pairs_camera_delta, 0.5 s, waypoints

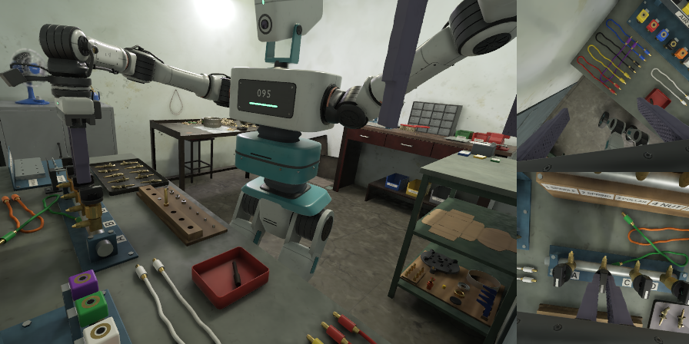R -379 8 570, -8 95 31, -66 -29 70, 13. L 205 -54 276, -8 95 32, -100 -7 -2, 128. Base. Camera 1195, 8 -94 -32

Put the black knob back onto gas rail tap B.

R: position x=+0 y=-2 z=-1 rotation rx=+0.8 ry=+0.2 rz=-0.3 grip=+17 | L: position x=+0 y=-1 z=-1
